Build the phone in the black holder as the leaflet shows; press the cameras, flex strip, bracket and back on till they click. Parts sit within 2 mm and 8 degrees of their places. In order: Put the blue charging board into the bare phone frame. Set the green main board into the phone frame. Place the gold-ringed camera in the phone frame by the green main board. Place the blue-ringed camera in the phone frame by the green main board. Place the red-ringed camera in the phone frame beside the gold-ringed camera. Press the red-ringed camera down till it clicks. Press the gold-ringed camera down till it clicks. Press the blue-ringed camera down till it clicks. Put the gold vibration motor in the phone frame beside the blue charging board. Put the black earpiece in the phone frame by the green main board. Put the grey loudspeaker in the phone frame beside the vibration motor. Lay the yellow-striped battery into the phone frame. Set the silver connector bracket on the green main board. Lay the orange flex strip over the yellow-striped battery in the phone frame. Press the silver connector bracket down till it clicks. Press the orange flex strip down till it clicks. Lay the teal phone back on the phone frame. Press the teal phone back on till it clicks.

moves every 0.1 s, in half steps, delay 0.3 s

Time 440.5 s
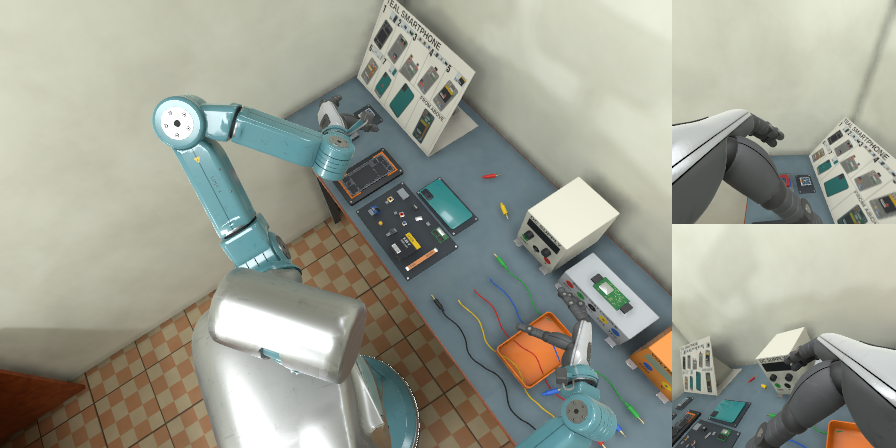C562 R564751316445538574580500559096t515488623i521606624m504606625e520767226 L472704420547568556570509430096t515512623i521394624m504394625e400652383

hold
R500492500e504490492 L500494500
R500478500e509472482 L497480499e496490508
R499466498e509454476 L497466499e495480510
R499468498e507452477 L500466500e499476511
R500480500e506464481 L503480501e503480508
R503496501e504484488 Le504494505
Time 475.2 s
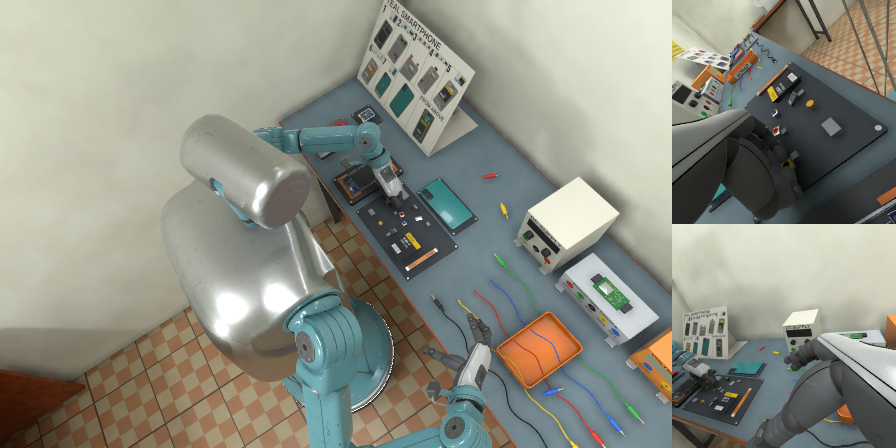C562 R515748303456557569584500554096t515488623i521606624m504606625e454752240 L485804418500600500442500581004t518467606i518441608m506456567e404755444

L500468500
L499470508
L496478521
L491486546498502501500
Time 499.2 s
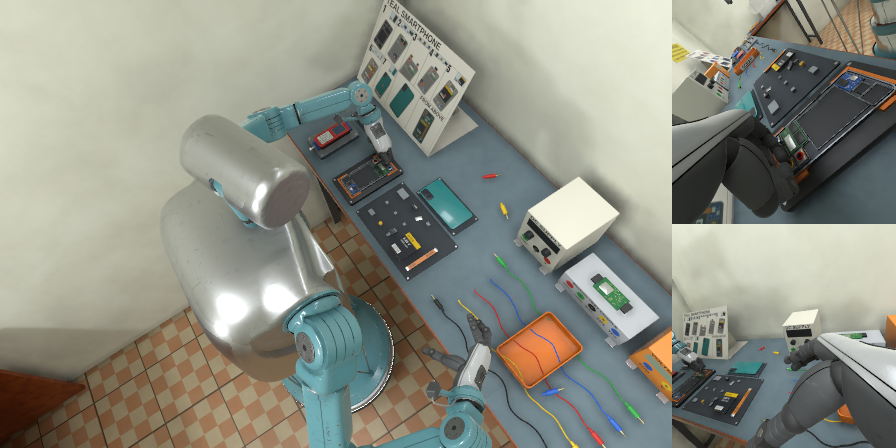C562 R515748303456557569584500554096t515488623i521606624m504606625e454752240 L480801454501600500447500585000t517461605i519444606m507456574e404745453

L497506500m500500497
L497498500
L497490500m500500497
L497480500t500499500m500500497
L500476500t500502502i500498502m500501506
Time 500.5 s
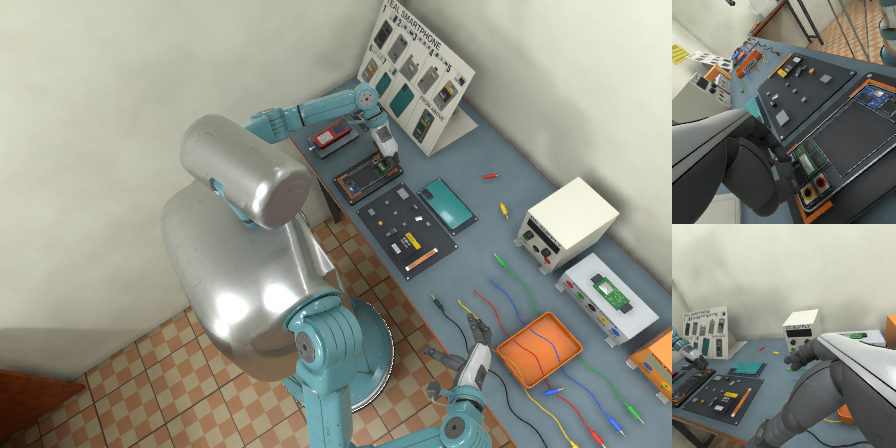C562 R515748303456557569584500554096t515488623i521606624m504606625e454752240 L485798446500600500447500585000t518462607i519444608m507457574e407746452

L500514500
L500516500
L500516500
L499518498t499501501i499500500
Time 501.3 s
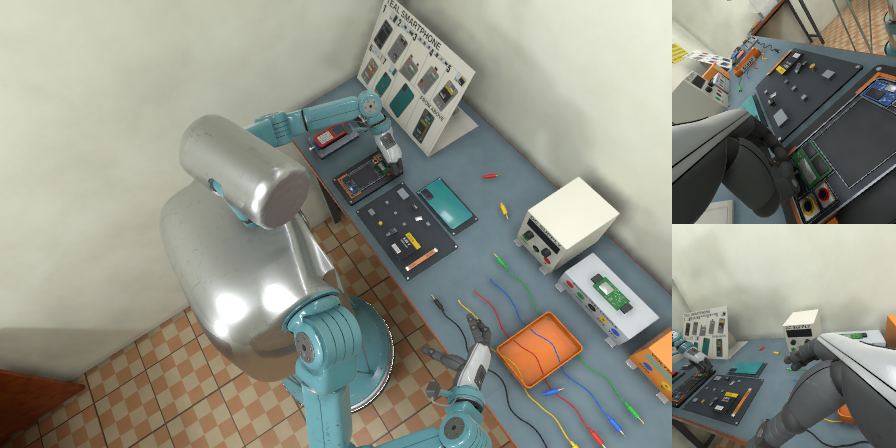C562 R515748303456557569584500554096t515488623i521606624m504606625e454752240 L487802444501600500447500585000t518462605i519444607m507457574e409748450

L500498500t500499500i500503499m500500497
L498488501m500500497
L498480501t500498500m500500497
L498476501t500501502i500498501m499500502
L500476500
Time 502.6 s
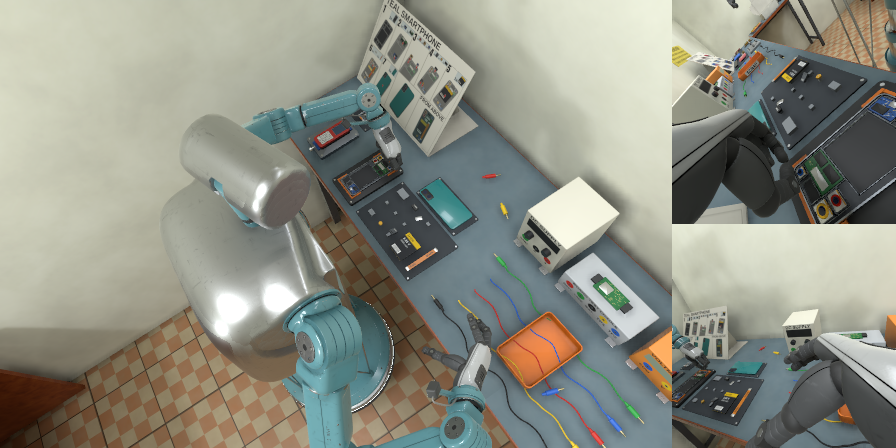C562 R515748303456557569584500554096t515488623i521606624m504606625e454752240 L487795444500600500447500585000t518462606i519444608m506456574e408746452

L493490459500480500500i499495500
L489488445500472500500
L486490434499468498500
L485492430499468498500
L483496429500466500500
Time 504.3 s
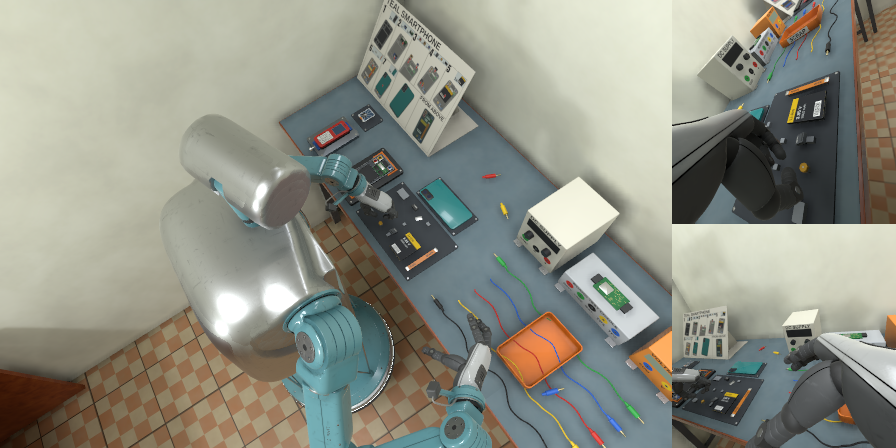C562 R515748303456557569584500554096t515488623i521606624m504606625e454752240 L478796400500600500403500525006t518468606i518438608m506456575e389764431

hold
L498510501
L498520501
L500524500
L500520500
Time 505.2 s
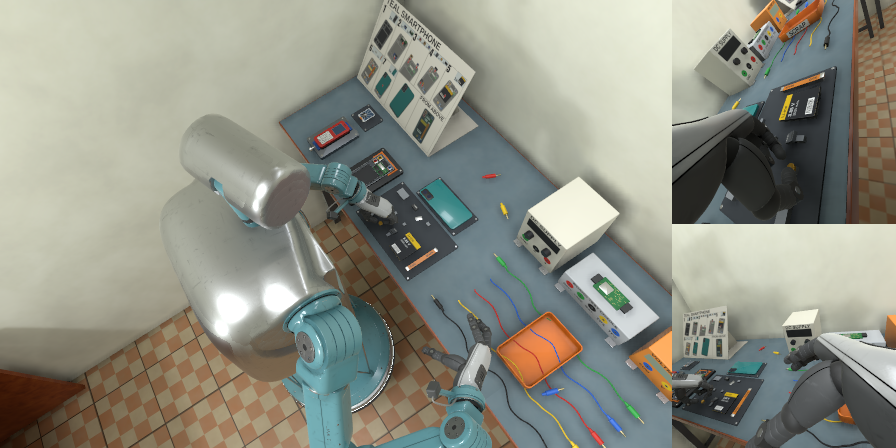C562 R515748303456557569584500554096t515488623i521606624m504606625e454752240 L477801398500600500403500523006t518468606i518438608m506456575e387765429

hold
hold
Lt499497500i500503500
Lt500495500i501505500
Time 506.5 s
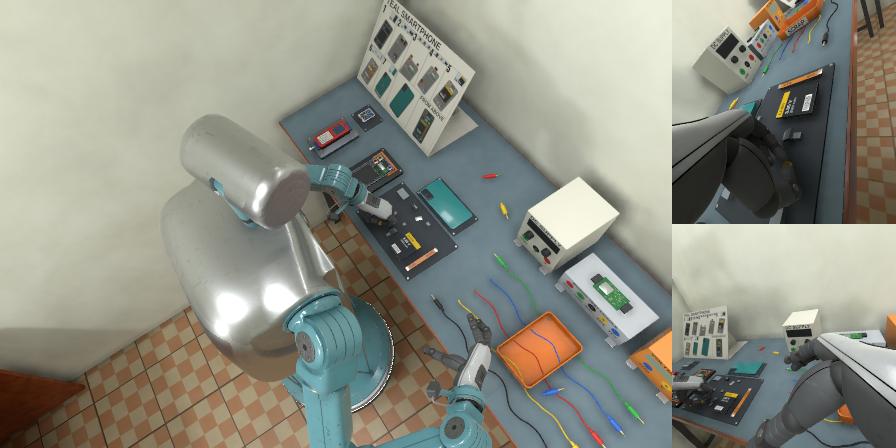C562 R515748303456557569584500554096t515488623i521606624m504606625e454752240 L477803398500600500403500523001t518466606i519443607m506456573e387765429

Li500503499m500500497
L500498500m500500497
L500492500
L500484500
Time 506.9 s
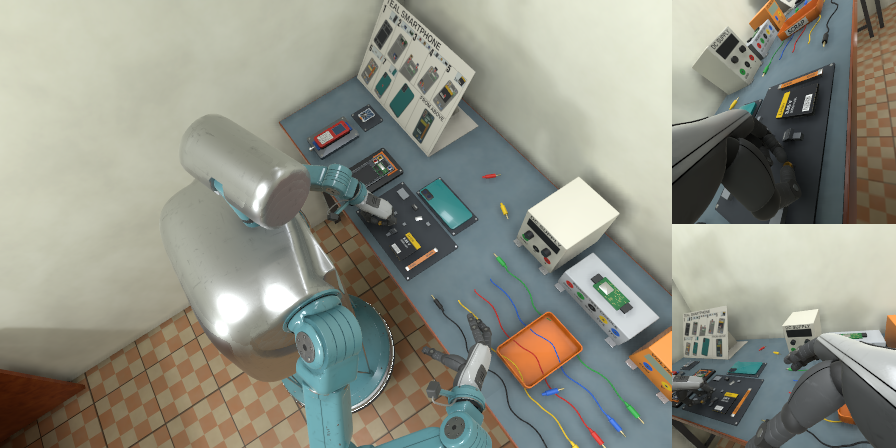C562 R515748303456557569584500554096t515488623i521606624m504606625e454752240 L477803398500600500403500523001t518466606i519444608m506456569e387765429

L500476500
L495476507
L488482517
L479484535
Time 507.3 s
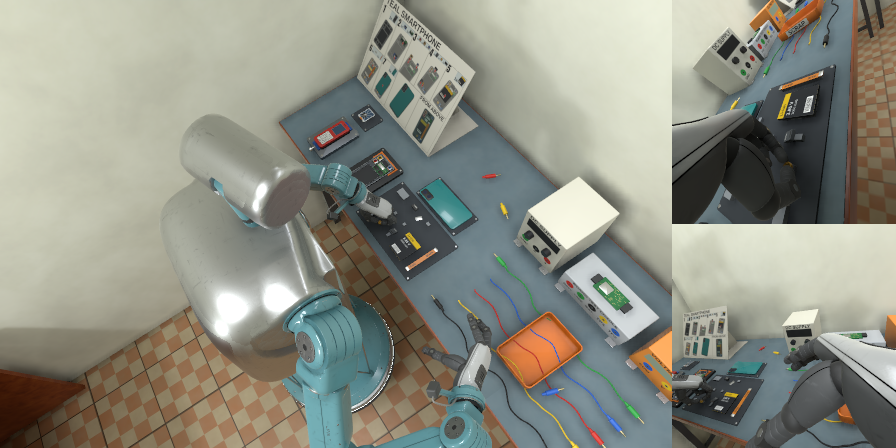C562 R515748303456557569584500554096t515488623i521606624m504606625e454752240 L477801398500600500403500523001t517466606i518444608m506456566e387765429

L466484553
L457486571
L452490577500498500500
L450496579
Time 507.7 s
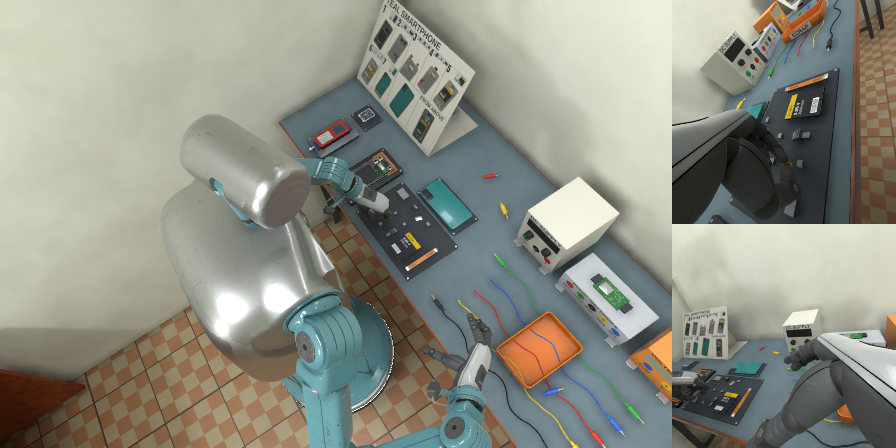C562 R515748303456557569584500554096t515488623i521606624m504606625e454752240 L475797402500600500403500523001t517466606i518444608m506456566e385763432

L450504579
L453510576
L458514570
L467516555
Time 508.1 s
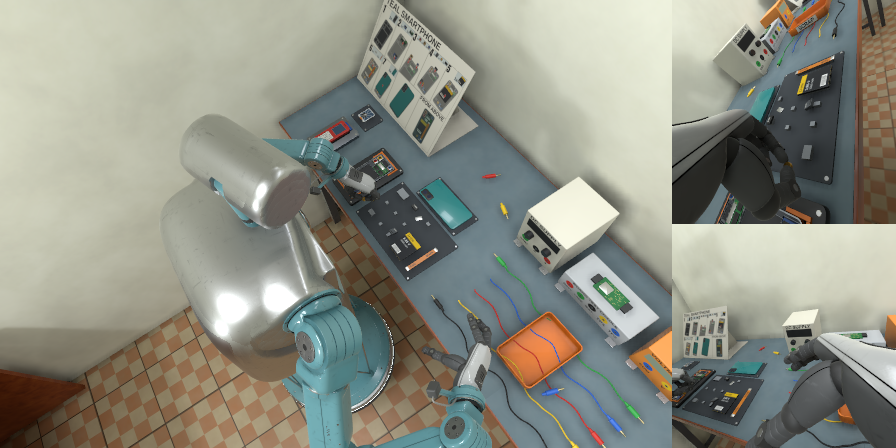C562 R515748303456557569584500554096t515488623i521606624m504606625e454752240 L465795417500600500402500522001t517466606i518444608m506456566e373752442

L477514539
L485510523
hold
hold
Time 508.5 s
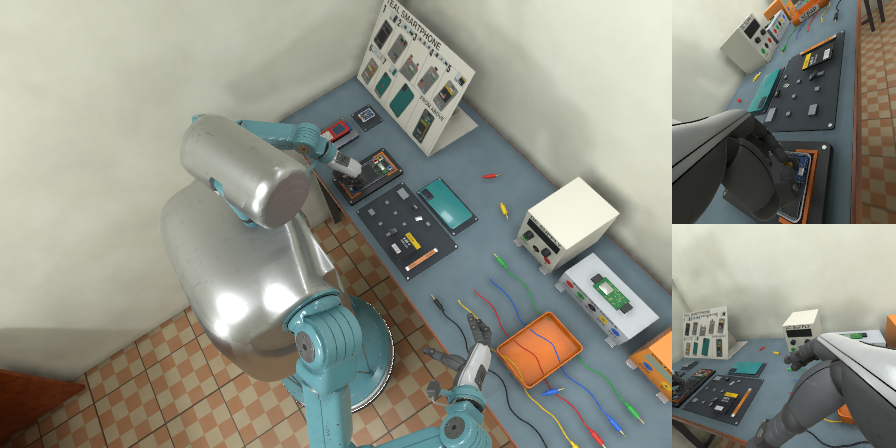C562 R515748303456557569584500554096t515488623i521606624m504606625e454752240 L457797431500600499402500522001t517466606i518444608m506456566e363739449

hold
hold
hold
hold
hold
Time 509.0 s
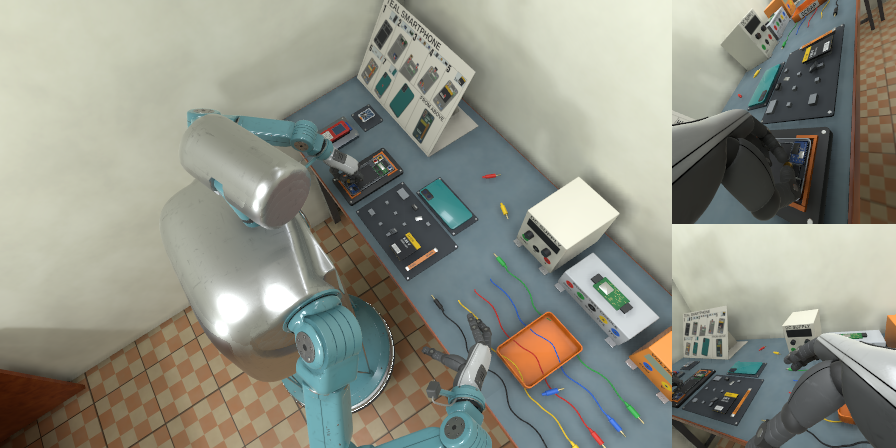C562 R515748303456557569584500554096t515488623i521606624m504606625e454752240 L455799434500600500402500522001t517466606i518444608m506456566e362737450

L502506499499500498500
L502512499497500500500
L499514498497500500500
L500512500497500500500
L500510500
L500506500t501498499
Lt500499500i500501500
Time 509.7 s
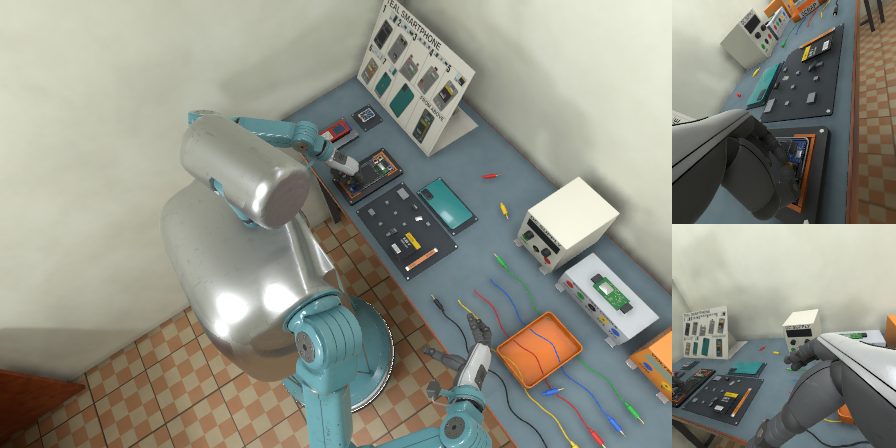C562 R515748303456557569584500554096t515488623i521606624m504606625e454752240 L455800434501600498402501522001t517466606i518444608m506456566e362738450

Lt500501500i500499500
Lt500502500i500498500
Lt500503500i500497500
Li499495500m500501503
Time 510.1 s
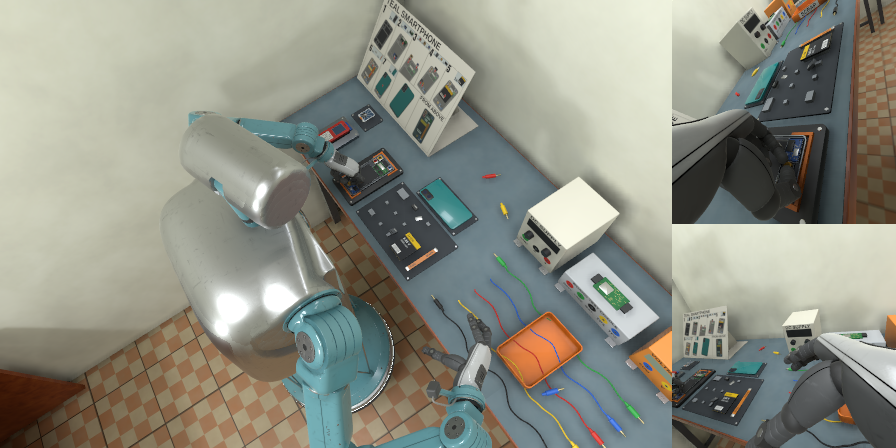C562 R515748303456557569584500554096t515488623i521606624m504606625e454752240 L455802434501600497402501522001t518466606i518444608m506456566e362738449

Lt500501500m500500505
Lt500499500m500500506
Lm500500502
Lm500500502
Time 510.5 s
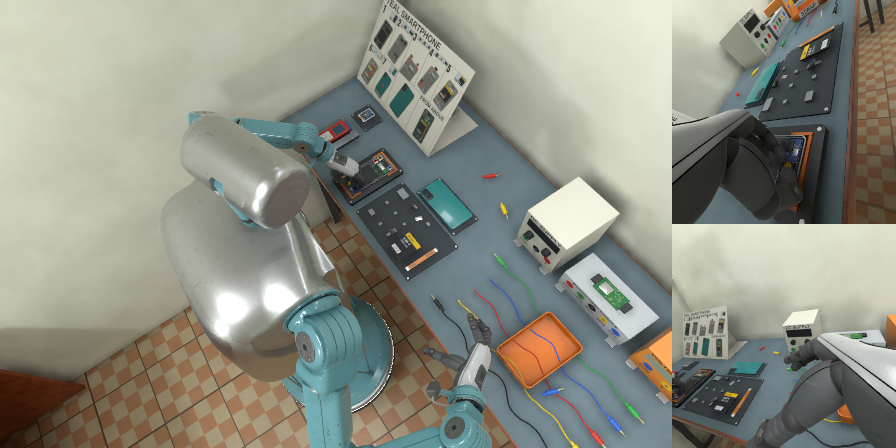C562 R515748303456557569584500554096t515488623i521606624m504606625e454752240 L455802434500600497402501522005t517469606i518441608m506456567e362738449

Lm500500502
hold
Lm500500502
hold
L500498500
L500490500
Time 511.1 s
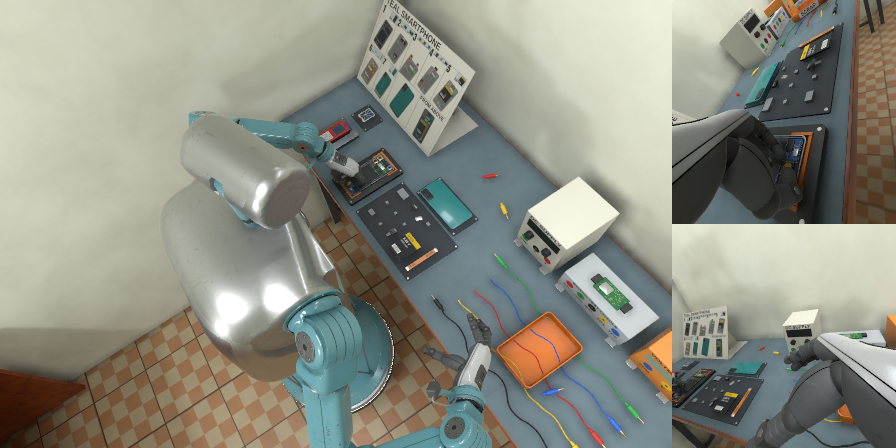C562 R515748303456557569584500554096t515488623i521606624m504606625e454752240 L455802434500600497402501522005t518468606i518438608m506457574e362738449

L500482500
L500478500
L506478498499498498500t500501500i500499499
L517482492500492500500
L533486484500484500500
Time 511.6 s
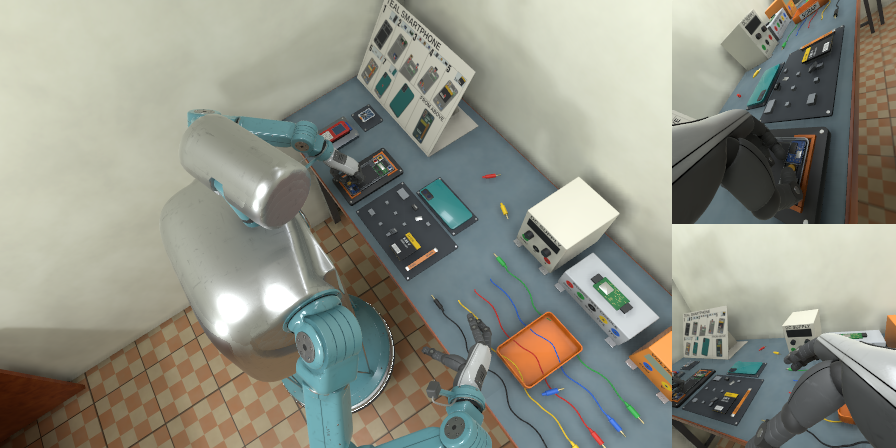C562 R515748303456557569584500554096t515488623i521606624m504606625e454752240 L455799434500600498402501522005t518468606i518438608m506457574e362737450

L550484473500476500500
L563484467501472502500
L569484465501468502500
L574488464503466500500
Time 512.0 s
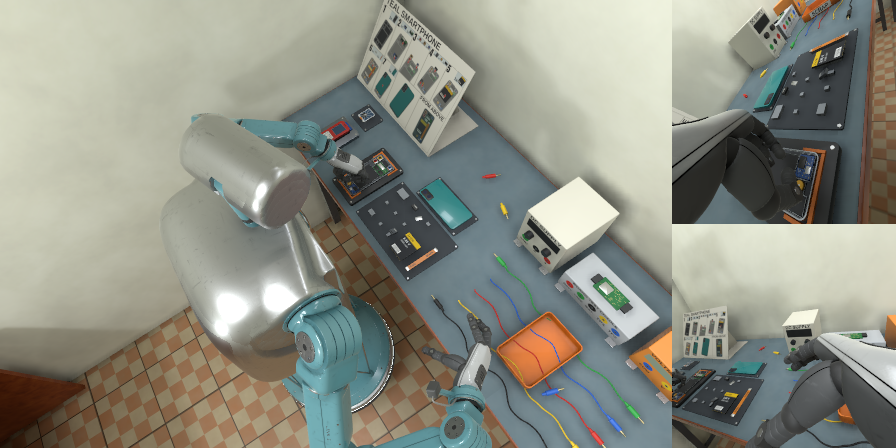C562 R515748303456557569584500554096t515488623i521606624m504606625e454752240 L460796431501600497401501514006t517468606i518437607m506457574e364740449

L574492464503466500500
L572498462501466502500
L572502462500466500500
L572506462502466499500
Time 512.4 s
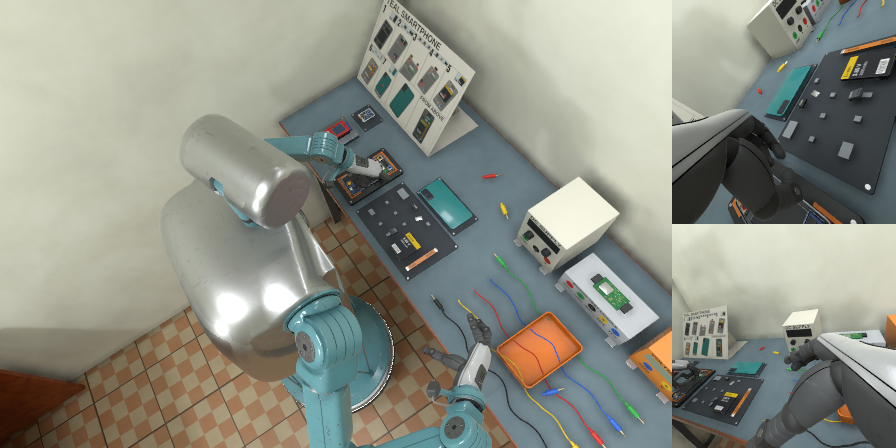C562 R515748303456557569584500554096t515488623i521606624m504606625e454752240 L474793424500600499400500491007t517468606i518437607m506457574e378756440

L574510464503464500500
L569512465503468500500
L562514468502472499500
L548514474502478499500e553500473
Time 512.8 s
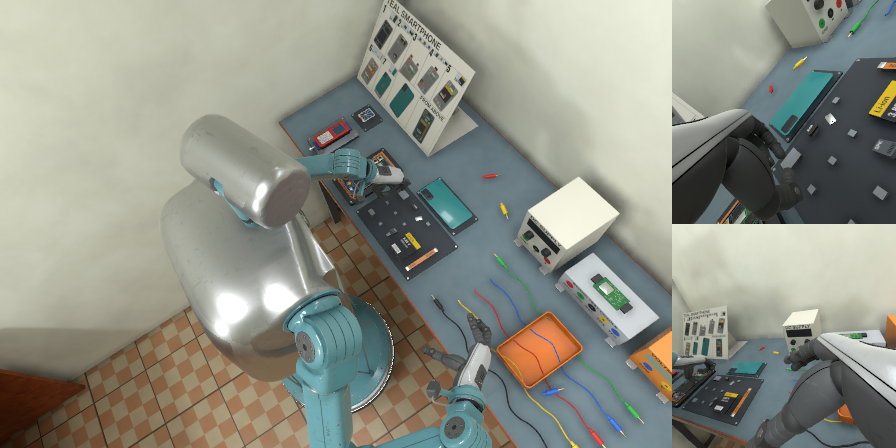C562 R515748303456557569584500554096t515488623i521606624m504606625e454752240 L489794416500600499406500467007t517468606i518437607m506457574e396767427

L533512481502484499500e541494493
L518508491500490500500e523494500
L507504497500496500500e509498498
Le501498502
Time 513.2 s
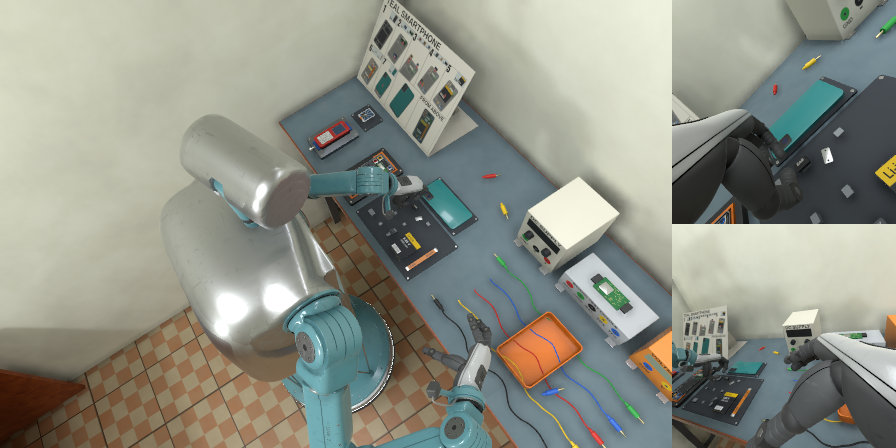C562 R515748303456557569584500554096t515488623i521606624m504606625e454752240 L501796410500600500414500450007t517468606i518437607m506457574e411769416

hold
hold
hold
hold
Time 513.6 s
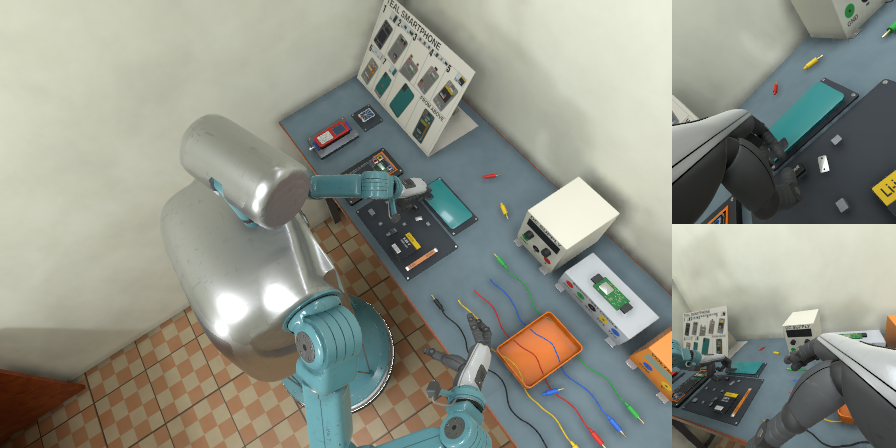C562 R515748303456557569584500554096t515488623i521606624m504606625e454752240 L503797409500600500415500447007t517468606i518437607m506457574e414768416

L500500503
hold
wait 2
L500510500
L500520500e498498510
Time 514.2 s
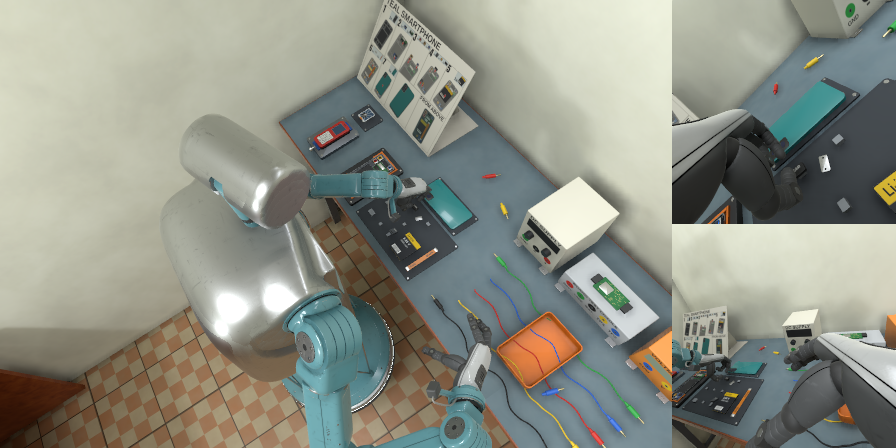C562 R515748303456557569584500554096t515488623i521606624m504606625e454752240 L502797410500600500415500447007t517468606i518437607m506457574e413768416

L499524498e498496517
L500518500e500496516
L500514500e499498508
L500510500
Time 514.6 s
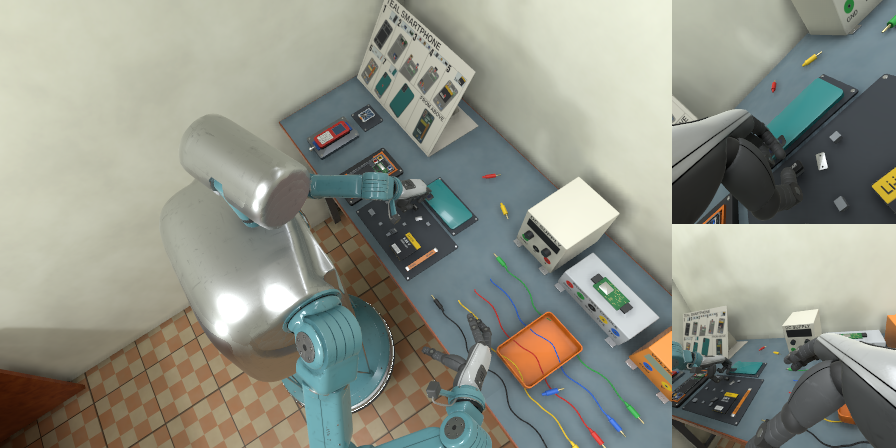C562 R515748303456557569584500554096t515488623i521606624m504606625e454752240 L502800410500600500415500447007t517468606i518437607m506457574e413768417

L500506500
L500504500
hold
hold
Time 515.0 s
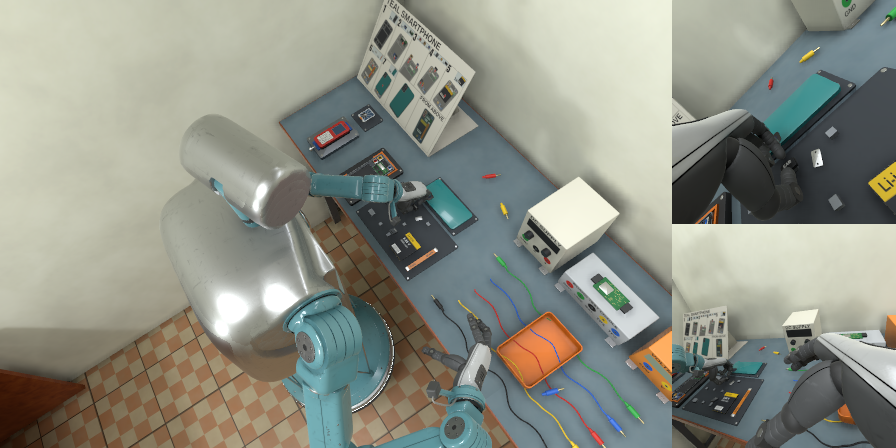C562 R515748303456557569584500554096t515488623i521606624m504606625e454752240 L502802410500600500415500447007t517468606i518437607m506457574e413768419

Lt500497500i500502500
Lt500495500i500504500
Li500505500
Li500505500
Li500505500
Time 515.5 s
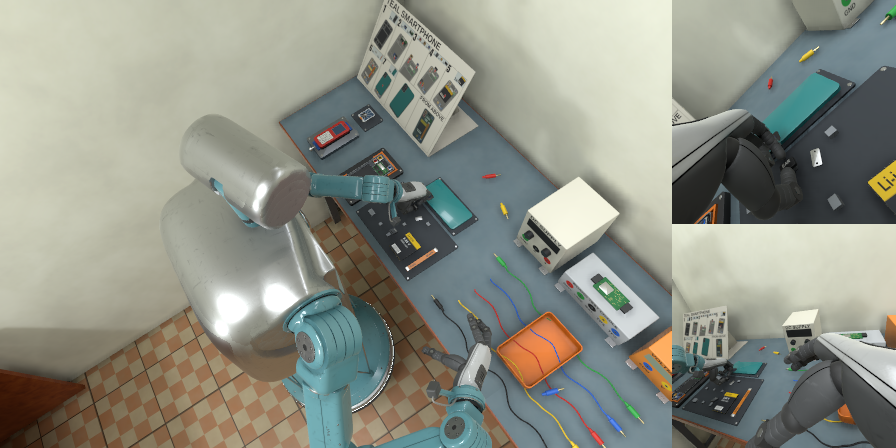C562 R515748303456557569584500554096t515488623i521606624m504606625e454752240 L502803410500600500415500447005t517467606i518438607m506457574e413768419

Lt500503499i500501499
Lt501500498i501502498m500500498
Lt501499498m500500497
Lt500497499i500503499m500500497
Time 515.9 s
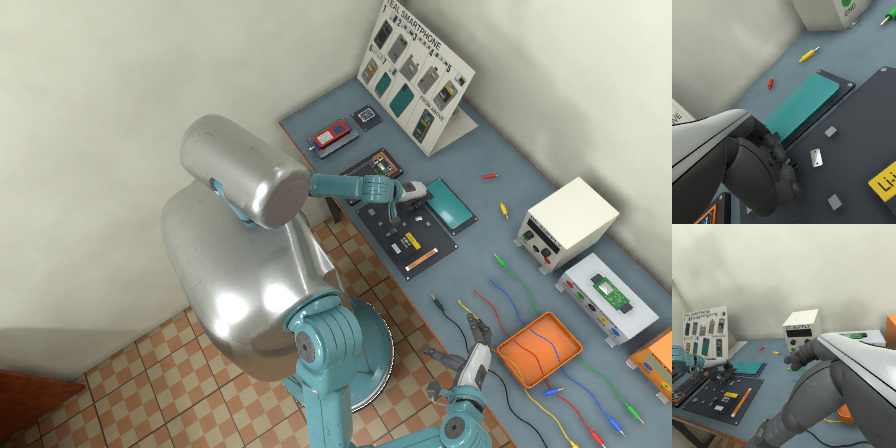C562 R515748303456557569584500554096t515488623i521606624m504606625e454752240 L503803410500600500415500447001t517465607i518442608m506457574e413768419

Li500503499m500500497
Lm500500497
Lt500497499m500500497
Lm500500497
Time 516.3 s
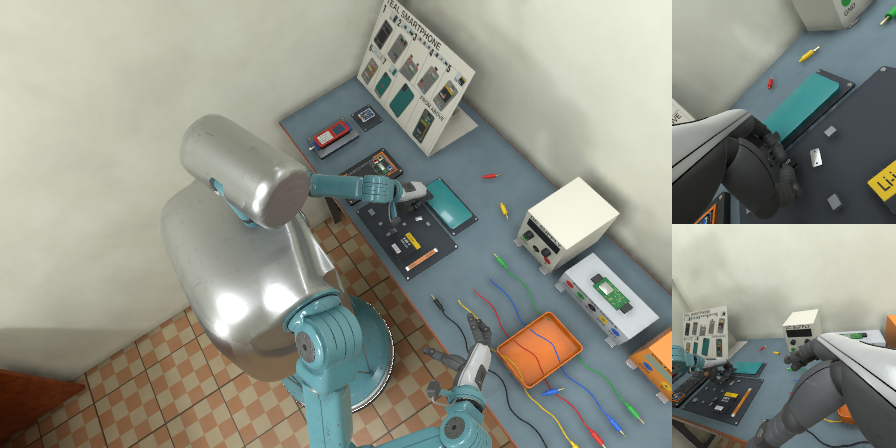C562 R515748303456557569584500554096t515488623i521606624m504606625e454752240 L502803410500600500415500447001t518466606i518443607m506457571e413768419

Lm500500497
L500496500
L500490500m500499498
L500482500
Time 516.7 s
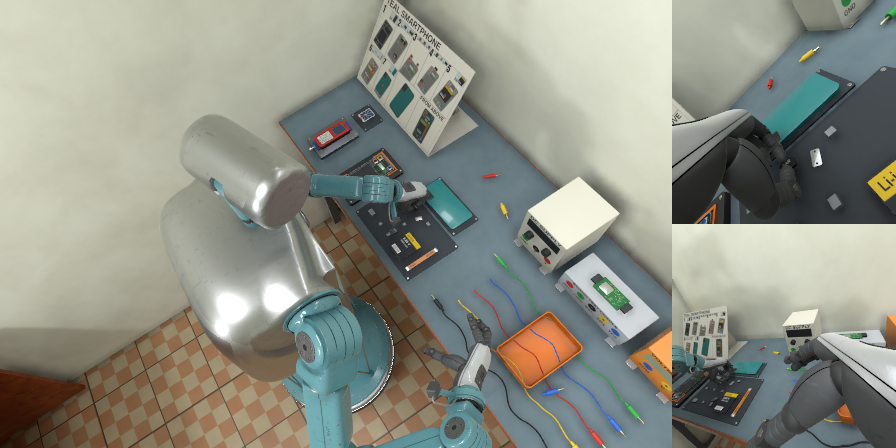C562 R515748303456557569584500554096t515488623i521606624m504606625e454752240 L502803410500600500415500447001t518466606i518443607m507456567e413768419

L500476500
L498478507
L491482520
L480484542
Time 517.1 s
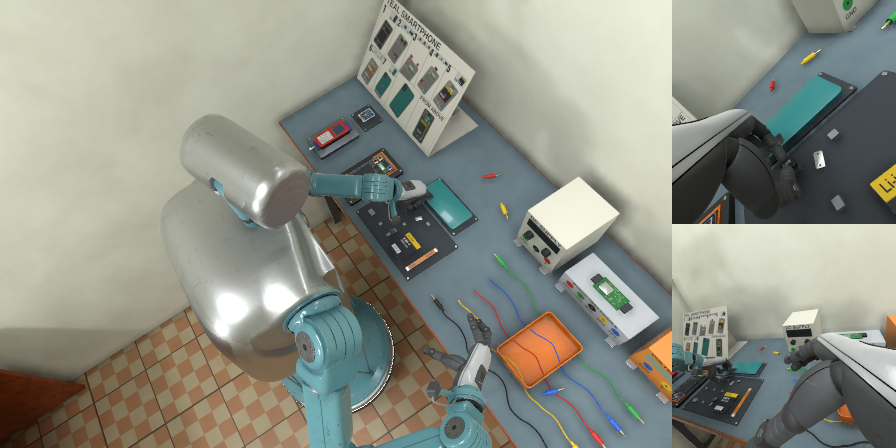C562 R515748303456557569584500554096t515488623i521606624m504606625e454752240 L502800410500600500415500447002t518466606i518443607m507456565e413768419

L469482564
L460484578
L457490586
L456498589500498500500e444476555
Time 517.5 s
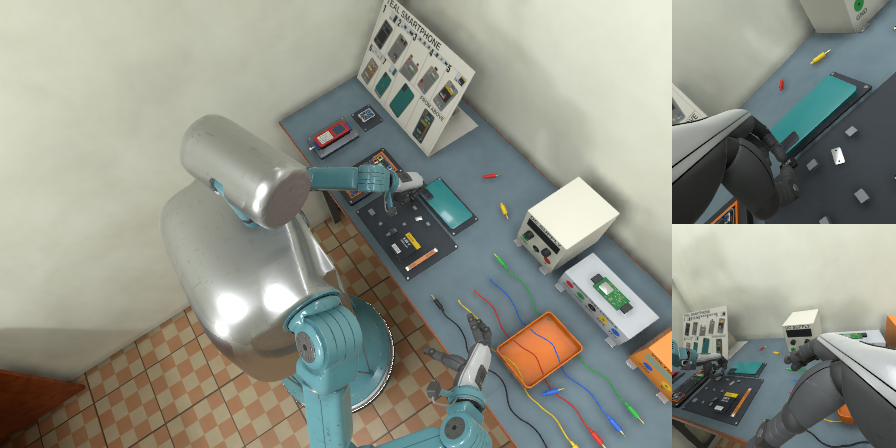C562 R515748303456557569584500554096t515488623i521606624m504606625e454752240 L500796416500600500415500447002t518466606i518443607m507455565e411767422

L458504591
L458510588
L460514578
L469514561
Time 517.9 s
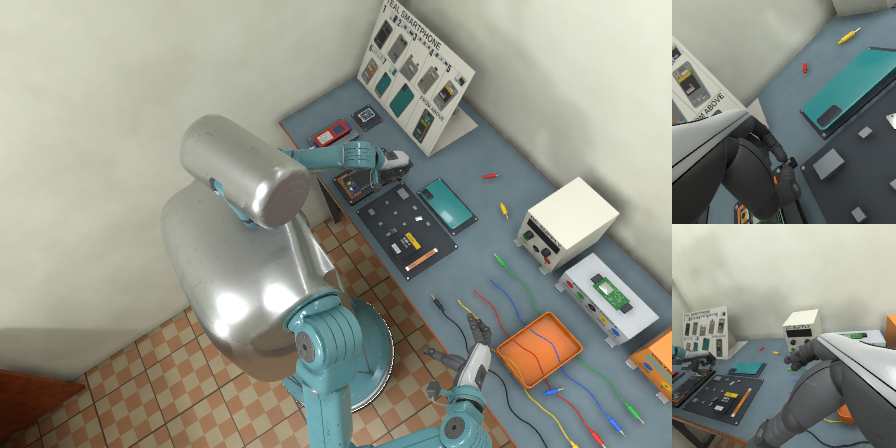C562 R515748303456557569584500554096t515488623i521606624m504606625e454752240 L491794433500600500415500447002t518466606i518443607m507455565e401763432

L480514542
L489510524
L494506512
hold
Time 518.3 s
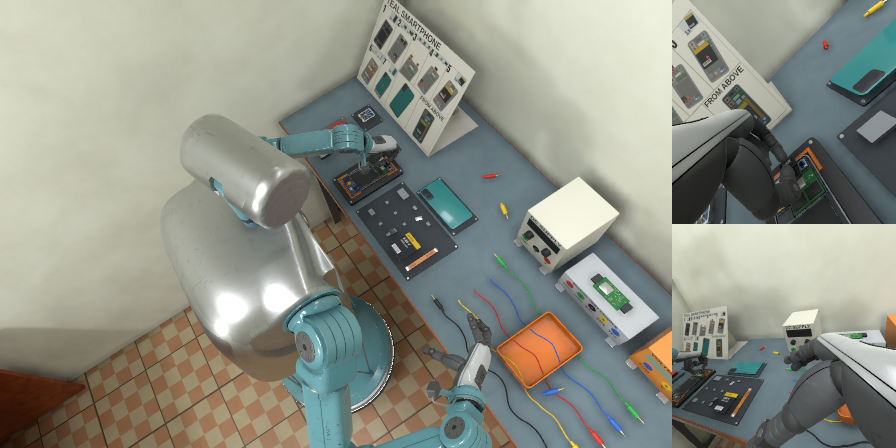C562 R515748303456557569584500554096t515488623i521606624m504606625e454752240 L483797448500600500415500447002t518466606i518443607m507455565e391759440

hold
hold
hold
L500500497
hold
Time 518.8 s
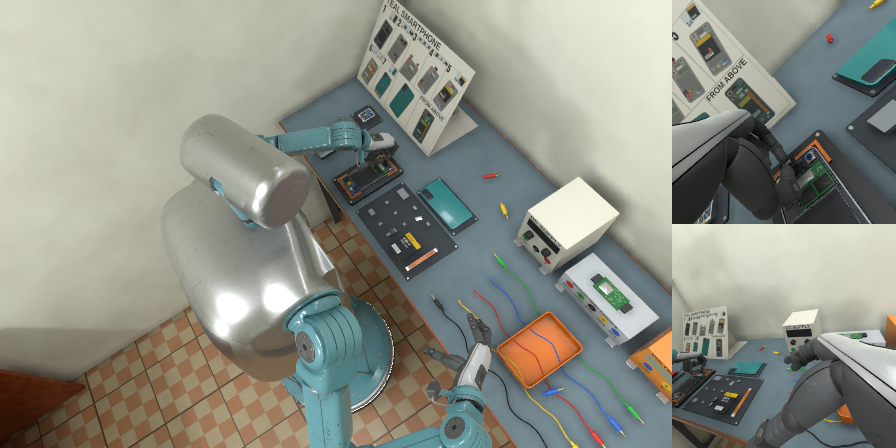C562 R515748303456557569584500554096t515488623i521606624m504606625e454752240 L482798451500600500416500446002t518466606i518443607m507455565e389758441

L500500497
hold
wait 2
L501504502500498500500
L500510503500494500500
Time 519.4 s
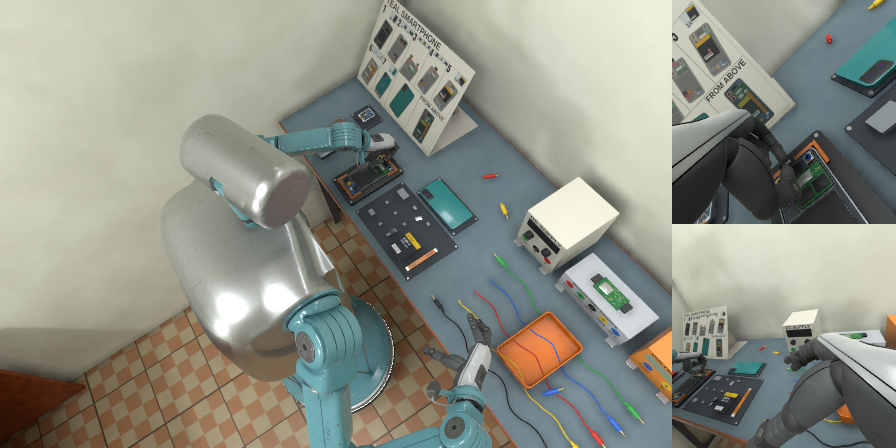C562 R515748303456557569584500554096t515488623i521606624m504606625e454752240 L482798450500600500416500446002t518466606i518443607m507455565e389758441

L498514501
L498512501498496501500
L500508500
L500506500
Lt500499500i500501500
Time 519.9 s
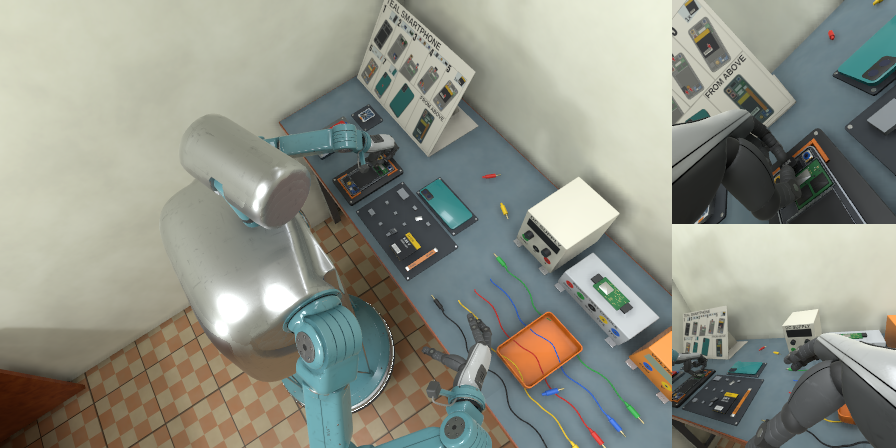C562 R515748303456557569584500554096t515488623i521606624m504606625e454752240 L482800450500600500417500444002t518466606i518443607m507455565e389758440

Lt500501500i500499500
Lt500502500i500498500
Lt500503500i500497500
Lt500501500i499497500m500501504
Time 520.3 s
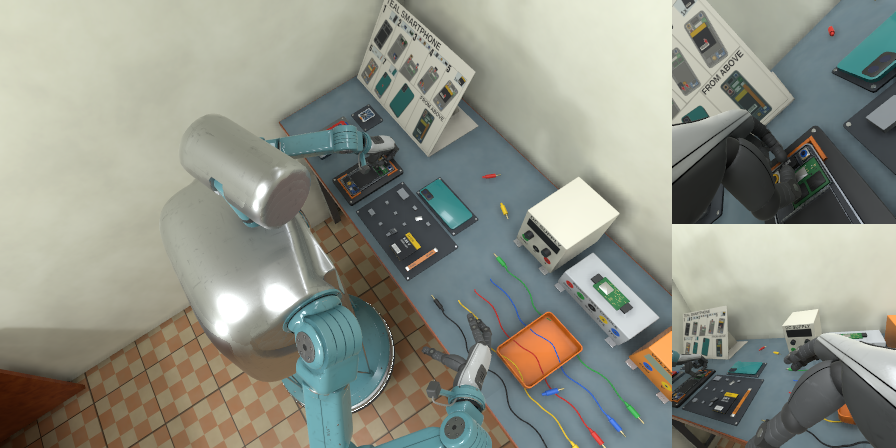C562 R515748303456557569584500554096t515488623i521606624m504606625e454752240 L482801450500600499417499444002t518466606i518443607m507455565e389759439

Lm500500506
Lm500500506
Li500499500m500500502
Lm500500502
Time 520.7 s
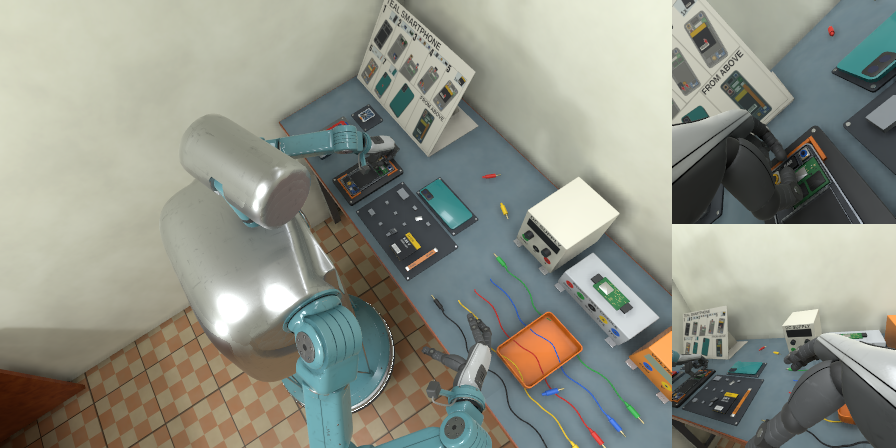C562 R515748303456557569584500554096t515488623i521606624m504606625e454752240 L482801450500600500417499444005t518468606i518440607m507456566e389759439

Lm500500502
hold
L500496500m500500502
L500490500
L502484493t500507501i499494500
L502484478500498503500i499493500
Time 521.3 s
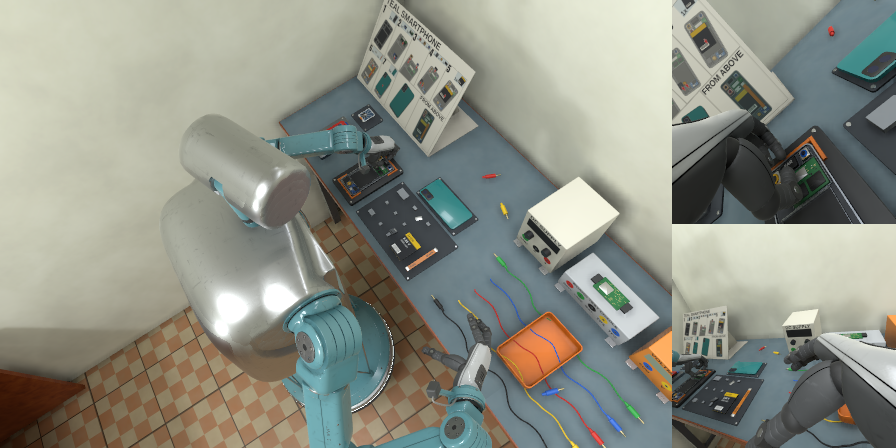C562 R515748303456557569584500554096t515488623i521606624m504606625e454752240 L482801450500600500417499444005t518467606i518438608m507456573e389759439

L506482454496494508500
L508480430494490512500t500503499
L510480410494488515500
L511482402493486516500
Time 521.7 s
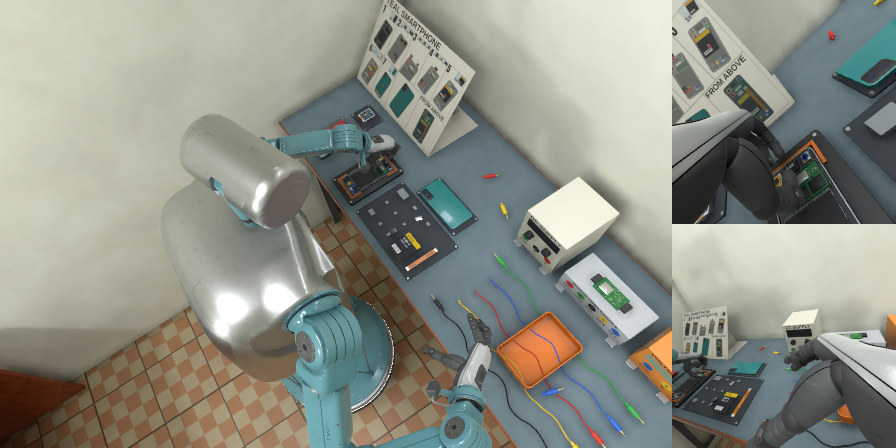C562 R515748303456557569584500554096t515488623i521606624m504606625e454752240 L482799448499600499418499443012t517472607i517434608m507456574e390759439

L512486397493486516500
L512492397494486518500
L511500396494486518500
L510508397494486518500e562510440
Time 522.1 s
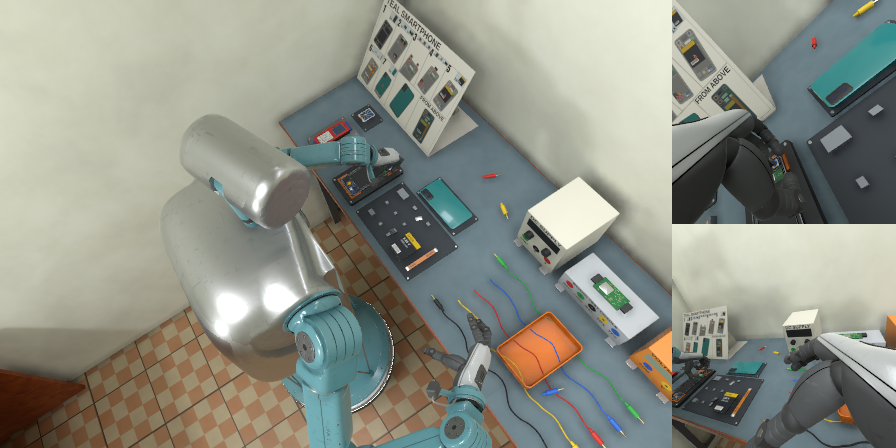C562 R515748303456557569584500554096t515488623i521606624m504606625e454752240 L484795431490599494423489437016t518475606i517431608m507456574e401764432

L509514403494488518500
L509516413494490515500
L507516430496492511500
L504514451498494510500
